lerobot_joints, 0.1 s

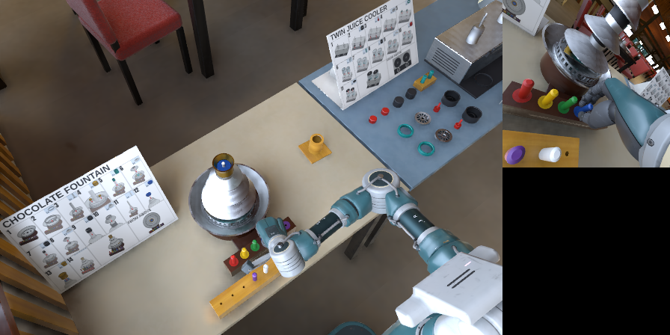R joints 67 18 -90 110 23 -105 100, 502 41 79, 13 -8 -99, 95 -26 15, 10, tips 15 34 125, 24 57 125, 5 61 126, -10 43 56, -22 42 51. Torso joints 606. Base. Camera 161 302 1222, 43 -28 -86, -59 -81 -3
{"j1.pos": 67.4, "j2.pos": 17.7, "j3.pos": -89.9, "j4.pos": 110.1, "j5.pos": 23.5, "j6.pos": -105.3, "j7.pos": 100.3, "grip.pos": 10, "thumb_x.pos": 15.3, "thumb_y.pos": 34.5, "thumb_z.pos": 124.8, "index_x.pos": 24.0, "index_y.pos": 57.2, "index_z.pos": 125.4, "middle_x.pos": 5.3, "middle_y.pos": 60.8, "middle_z.pos": 126.2, "ring_x.pos": -10.1, "ring_y.pos": 42.8, "ring_z.pos": 55.8, "little_x.pos": -21.8, "little_y.pos": 41.8, "little_z.pos": 50.7, "t1.pos": 606.3, "forward.pos": 0.0, "left.pos": 0.0, "turn_left.pos": 0.0}

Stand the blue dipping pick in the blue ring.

{"j1.pos": 67.4, "j2.pos": 17.7, "j3.pos": -89.9, "j4.pos": 110.1, "j5.pos": 23.5, "j6.pos": -105.3, "j7.pos": 100.3, "grip.pos": 20, "thumb_x.pos": 15.3, "thumb_y.pos": 29.8, "thumb_z.pos": 124.8, "index_x.pos": 24.0, "index_y.pos": 63.7, "index_z.pos": 125.4, "middle_x.pos": 5.3, "middle_y.pos": 64.2, "middle_z.pos": 126.1, "ring_x.pos": -10.1, "ring_y.pos": 41.3, "ring_z.pos": 59.8, "little_x.pos": -21.3, "little_y.pos": 40.3, "little_z.pos": 53.7, "t1.pos": 606.3, "forward.pos": 0.2, "left.pos": -0.1, "turn_left.pos": 0.0}
